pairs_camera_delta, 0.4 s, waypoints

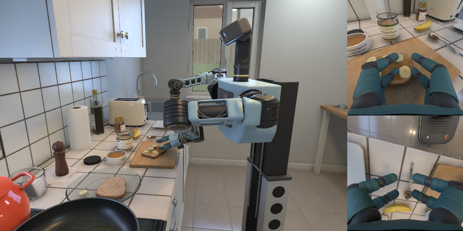R 8 29 1371, 0 97 25, 10 25 -96, 24, tips 19 -20 109, 19 20 109, -19 20 109, -19 -20 109. L -59 144 1142, -74 27 61, 58 -21 79, 25, tips 19 20 131, 19 -21 131, -19 -21 131, -19 21 132. Base. Camera 489, 0 -97 -25

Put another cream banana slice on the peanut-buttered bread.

R: position x=+0 y=+0 z=+0 rotation rx=+0.0 ry=+0.0 rz=+0.2 grip=+1 thumb thumb_x=+0 thumb_y=+0 thumb_z=+0 index index_x=+0 index_y=+0 index_z=+0 middle middle_x=+0 middle_y=+1 middle_z=+0 ring ring_x=+0 ring_y=+0 ring_z=+0 | L: position x=+0 y=+0 z=+0 grip=+11 thumb thumb_x=+0 thumb_y=+6 thumb_z=+0 index index_x=+0 index_y=-5 index_z=+0 middle middle_x=+0 middle_y=-3 middle_z=-1 ring ring_x=+0 ring_y=+4 ring_z=-2 | base forward=+0 left=+0 turn_left=+0.0
